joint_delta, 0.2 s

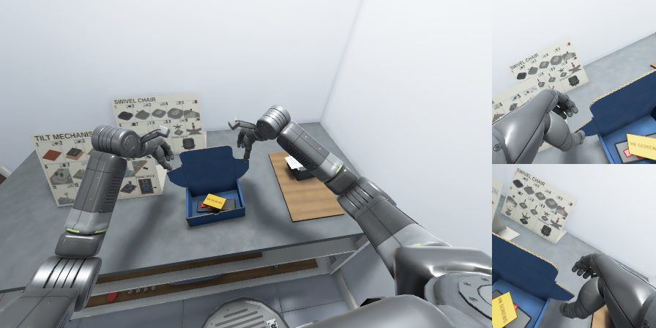R joints 51 28 -41 94 38 -78 46, 577 -134 985, 1 25 -97, 100 -2 1, 66, tips 15 6 125, 21 87 125, 4 87 126, -13 87 122, -28 90 109. L joints 44 16 -24 91 28 -85 30, 585 129 985, 0 -24 -97, -100 2 0, 36, tips 15 -21 124, 21 -72 125, 4 -72 125, -12 -73 122, -27 -76 109. Torso joints 349. Base. Head -14 45. Camera 76 -20 1442, 68 -17 -71, -24 -97 0

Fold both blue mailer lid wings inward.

R497498499498497504500495t500504500i500495500m500495500r500495500l500495500 L497500500499499504499494t500495500i500505500m500504500r500506500l500504500 B500500500
